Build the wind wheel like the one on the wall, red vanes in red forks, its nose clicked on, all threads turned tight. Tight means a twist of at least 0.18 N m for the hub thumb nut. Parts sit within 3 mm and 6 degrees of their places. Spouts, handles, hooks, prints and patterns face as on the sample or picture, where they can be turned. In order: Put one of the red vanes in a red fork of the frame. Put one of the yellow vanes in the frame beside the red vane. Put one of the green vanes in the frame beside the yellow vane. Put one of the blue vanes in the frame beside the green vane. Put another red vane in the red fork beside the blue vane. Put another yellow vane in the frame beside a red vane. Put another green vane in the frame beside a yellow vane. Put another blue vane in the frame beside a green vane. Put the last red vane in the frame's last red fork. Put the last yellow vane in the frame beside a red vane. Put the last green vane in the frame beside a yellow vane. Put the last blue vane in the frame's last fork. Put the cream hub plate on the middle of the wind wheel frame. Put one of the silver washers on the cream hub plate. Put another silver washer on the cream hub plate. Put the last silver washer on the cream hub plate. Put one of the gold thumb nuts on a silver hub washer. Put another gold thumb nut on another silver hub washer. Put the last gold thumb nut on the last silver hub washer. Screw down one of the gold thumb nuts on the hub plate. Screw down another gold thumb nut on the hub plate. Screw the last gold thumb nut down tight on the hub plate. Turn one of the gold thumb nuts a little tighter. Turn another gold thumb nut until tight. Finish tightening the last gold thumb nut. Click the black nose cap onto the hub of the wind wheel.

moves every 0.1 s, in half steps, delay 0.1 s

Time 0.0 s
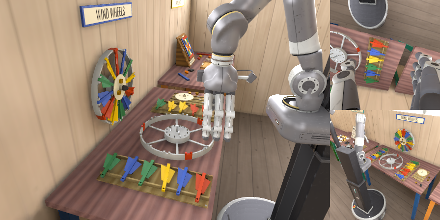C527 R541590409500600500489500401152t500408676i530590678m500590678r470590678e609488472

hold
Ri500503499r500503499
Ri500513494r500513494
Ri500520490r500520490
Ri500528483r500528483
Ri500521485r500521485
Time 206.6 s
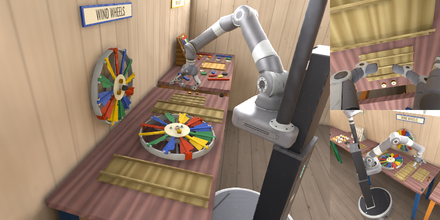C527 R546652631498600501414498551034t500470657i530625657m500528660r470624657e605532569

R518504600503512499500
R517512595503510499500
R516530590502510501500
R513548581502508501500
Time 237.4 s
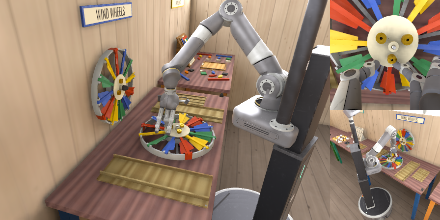C527 R509661524500600500470500404034t500473675i530624658m500531679r470625657e578524545

R478500441m500493498
R493500443m500499500
R516500479m500502500
R534500508t500502500m500503501e522490510
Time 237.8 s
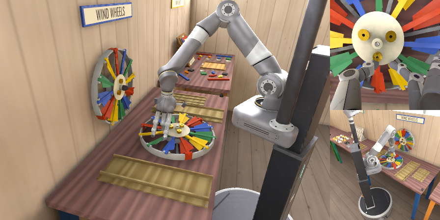C527 R506661514500600501471500404030t500469676i530624658m500523678r470625657e573525541

R547500499t500504499
R548500484t500505499
R534500508t500507499
R519500543t500509499
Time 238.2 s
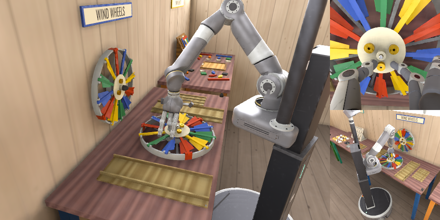C527 R515661514500600500471500404033t500469677i530624658m500525678r470625657e578522541

R492500542t500505499
R469500517t500500499
R466502522t500498500m500494499
R477502533m500493498
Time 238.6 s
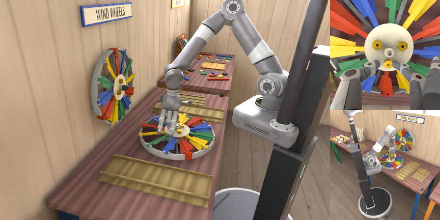C527 R512661521500600500471500404032t500475675i530624658m500530679r470625657e579522544

R477500508m500492498
R474500469m500489497
R478500441
R494500441m500500501
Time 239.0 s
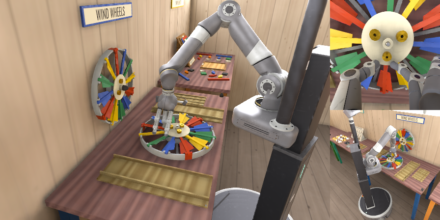C527 R506662519500600500470500404027t500473676i530624658m500523677r470625657e576525544

R515500478m500502501
R534500508m500503501
R548500500t500504499
R548500484t500505499
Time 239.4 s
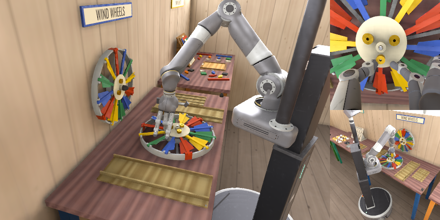C527 R510661516500600501471500404033t500469677i530624658m500524678r470625657e575523541

R534500508t500507498
R519500543t500509498
R493500540t500504499e508510526
R469500517t500500501
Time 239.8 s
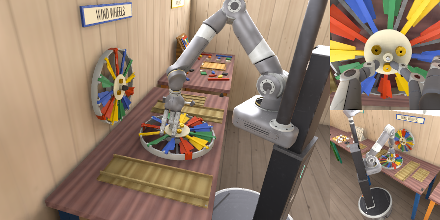C527 R516661520500600500471500404031t500474675i530624658m500528679r470625657e580521542

R465502524t500498501m500495499
R476502534m500493498
R477500508t500499500m500492498
R474500469m500489498
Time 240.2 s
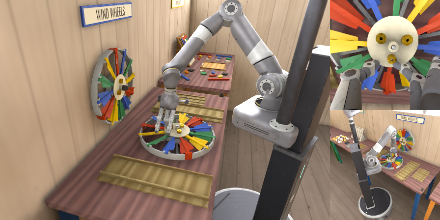C527 R510661524500600500470500404035t500473676i530624658m500531679r470625657e579524545

R478500441
R494500441m500499500
R515498478m500502501
R534500508
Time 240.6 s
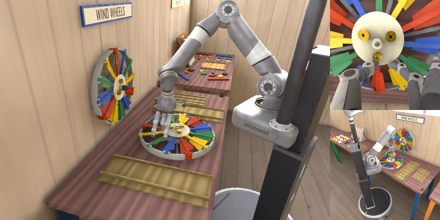C527 R506661514500600501471500404030t500469677i530624658m500522678r470625657e573525541

R548500500t500504499m500502500
R548500484t500506499
R534500508t500508498
R519500543t500509498
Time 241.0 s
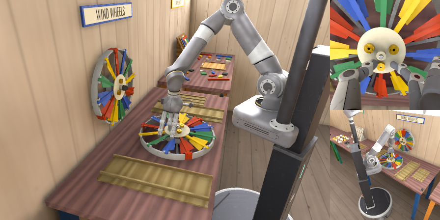C527 R515662514500600500471500404032t500469677i530624658m500524678r470625657e578522541

R493500540t500504499
R469500517t500499500
R464500523
R476502534m500493499
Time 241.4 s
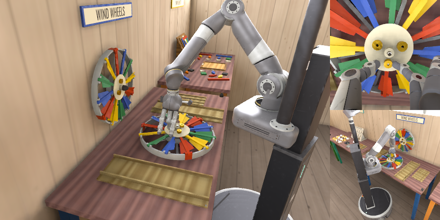C527 R512661521500600500471500404032t500474676i530624658m500530679r470625657e579522543

R479500509
R475500472m500489498
R479500467m500493498
Rm500499500
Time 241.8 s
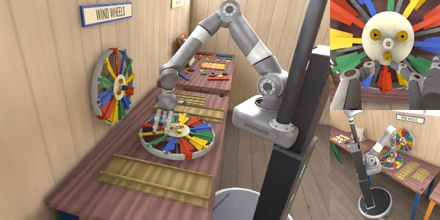C527 R506662520500600500471500404027t500473676i530624658m500523678r470625657e576525544

Rm500502500
hold
Rm500502500
hold
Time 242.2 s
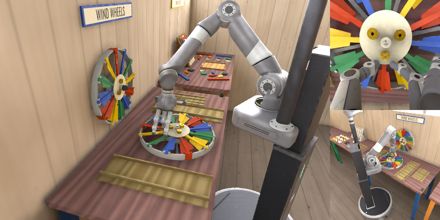C527 R506661520500600500470500404027t500473676i530624658m500524678r470625657e575525543

hold
R505500499500478500500t500498500m500503500e505506515
R514500496498452499500
R519500495497436501500t500498500
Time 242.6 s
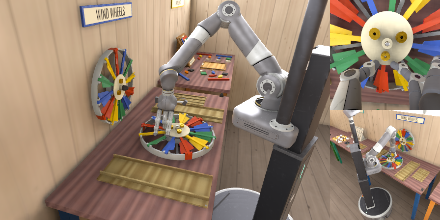C527 R507662519500600500482500402030t500472676i530624658m500526678r470625657e575526544

R520502493497430501500t500504500m500496500
R520502493498434499500
R516502496498446499500t500505500
R511502497498470499500t500505500m500496500
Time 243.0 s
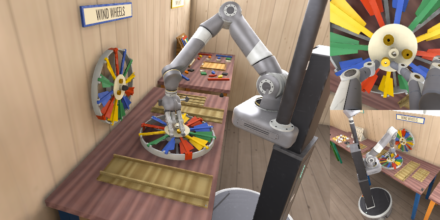C527 R511662518501600498532498405026t500475676i530624658m500523678r470625657e578527549

R503502499498494499500t500501500m500496500
R501504498498516499500t500499500m500496500
R501504498500532500500t500506498m500493497r500499501
R502504501500546500500t500517494i500498502m500477490r500495505
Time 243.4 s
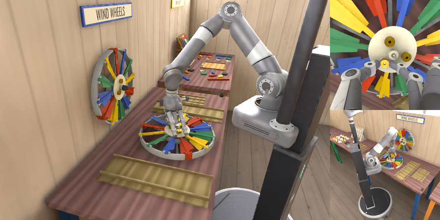C527 R512662518500600498533498406023t500475676i530624658m500521678r470625657e579527550

R502504501498554499500t500528488i500494505m500463480r500493506
R503502499498554499500t500530486i500490508m500460477r500493506
R503502499498554499500i500491507m500460477r500492506
R504502498498548499500i500492506r500492506
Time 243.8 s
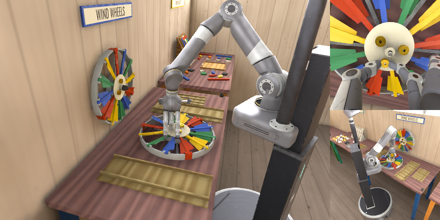C527 R512662518499600498496498400018t500478675i530616664m500519677r470618663e579525546

R504502498498540499500t500528487i500492505r500492506
R502502497500524500500i500492505r500492505
Ri500493504r500492505
Ri500493504r500493504
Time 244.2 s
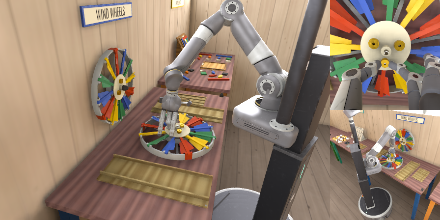C527 R512662518499600498473498404018t500478675i530607671m500519677r470608670e578523544

R502502497498502499500i500494503r500493504
Ri500495503
Ri500496502r500496502
R502502497498506499500
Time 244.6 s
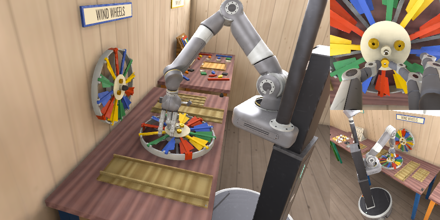C527 R512662518499600498473498404018t500478675i530600674m500519677r470600674e578523544

R502502497498522499500r500497501
R502502497500540500500i500498501r500497501e500494493
R503502495500548500500
R503502495498546499500r500497501
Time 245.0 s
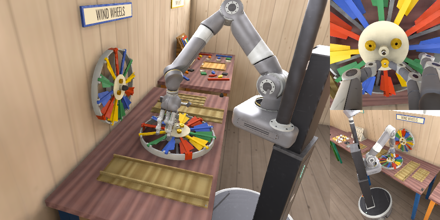C527 R512662518499600498454498411018t500478675i530597676m500519677r470597676e578522543

R502502497498530499500
hold
hold
R501502494499522502500
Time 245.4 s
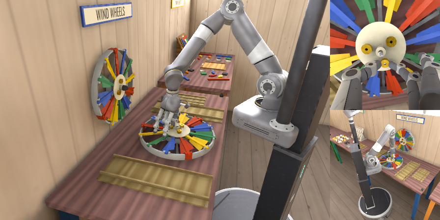C527 R512662518499600498440498420018t500478675i530596676m500519677r470594676e578521541

R501502494500542500500
R501502494498550499500
R500502496497546501500
R500502496499528502500
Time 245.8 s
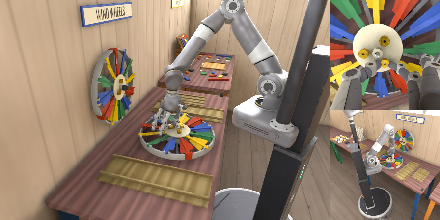C527 R512662519498600499420498440018t500478675i530596676m500519677r470594676e578520538

R501502494500512500500
hold
hold
Rt500515495m500478491
Rt500499500m500499500
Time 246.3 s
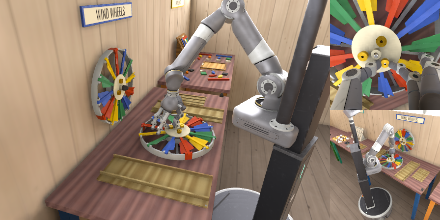C527 R512662519498600499415498447018t500478675i530596676m500519677r470594676e577519537

Rt500498500m500501500
R500502496t500498500m500502500
Rt500497500m500503500
hold
R499502497
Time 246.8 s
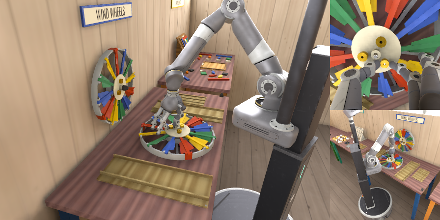C527 R512662518498600499415498447024t500475675i530596676m500522677r470594676e577519536

Rt500498500
hold
R500500500t500498500
R500498500500488500500
R500498500500464500500
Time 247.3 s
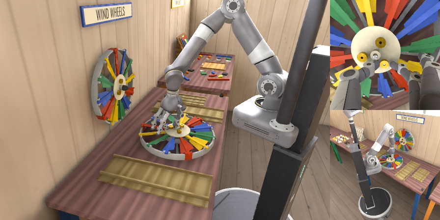C527 R512662518498600499415498447027t500473675i530596676m500524678r470594676e577519536

R500500500500442500500i500514492m500502500r500514493
R500500500500426500500t500499501i500517490m500503500r500520489
R500500500500418500500i500516490r500522486
R500500500500416500500i500515489r500516489
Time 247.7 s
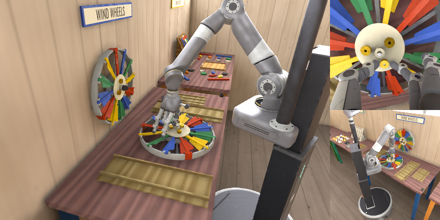C527 R512662518499600498444498417030t500472675i530607670m500525678r470606671e578521540

R500500500500416500500i500512491r500511491
R502500501500418500500i500509493r500506495e503520532
R500500500500424500500t500504500i500505496m500496500r500503497
R500502500500434500500
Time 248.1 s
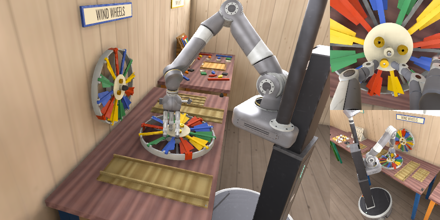C527 R512662518500600498506498400032t500471676i530623659m500526678r470621661e579525547

R500502500500454500500t500505500
R500502500498480499500t500504500m500496500
R500502500498504499500t500499500m500496500
R498504499500526500500m500496500
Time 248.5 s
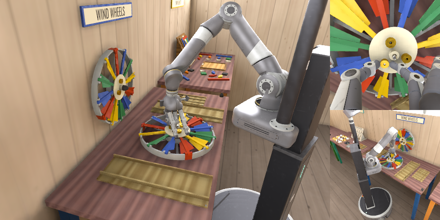C527 R512662518501600498540498409024t500475676i530625657m500522678r470622660e579527550

R501504498500544500500t500505499m500494498r500503497
R502502501500554500500t500517494i500497503m500478490r500499500
R502502501500558500500t500527489i500493506m500464481r500496503
R500502500500560500500t500529487i500492507m500459477r500494505
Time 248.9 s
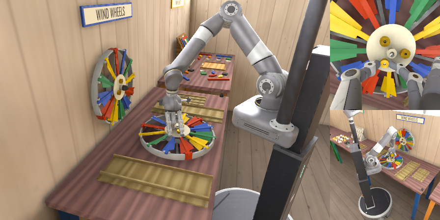C527 R512662518500600498513498401020t500476675i530624657m500520677r470620661e579525548

R501502498500560500500i500492506r500495504
R501502498500558500500i500492506r500496503
R501500498498556499500i500492506r500496503e500494488
R501500498498558499500i500492505
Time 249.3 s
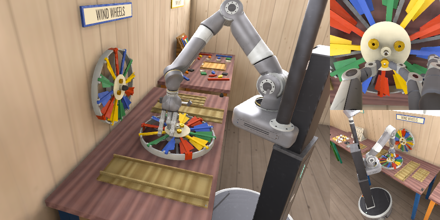C527 R512662518499600499463499407018t500478675i530613666m500519677r470611668e578522542

R501502498499558502500
R499502497499556502500
R499502497498552499500i500494503r500499501
R499502497498546499500i500493504
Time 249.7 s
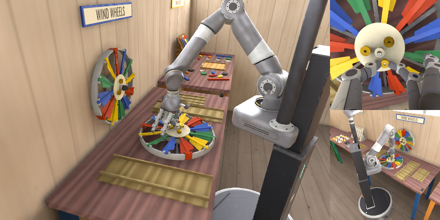C527 R512662518498600499430498428018t500478675i530606671m500519677r470609669e578521539

R499500497499532502500
R499500497499514502500i500495503
hold
hold
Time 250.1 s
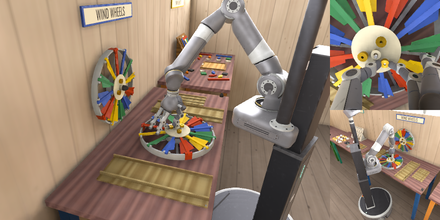C527 R512662518498600499415498448018t500478675i530599675m500519677r470608670e577519536

Rt500514495i500500499m500478491
Rt500501500i500501499m500499500
Rt500499500i500502499m500501500
R499502497t500498500m500502500
Rt500497500m500503500
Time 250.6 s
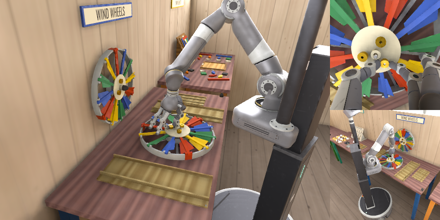C527 R512662518498600499415498448022t500476675i530599675m500521677r470608670e577519536

hold
Rt500497500
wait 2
Rt500498500
Rt500498500
R500500500
R500498500500486500500
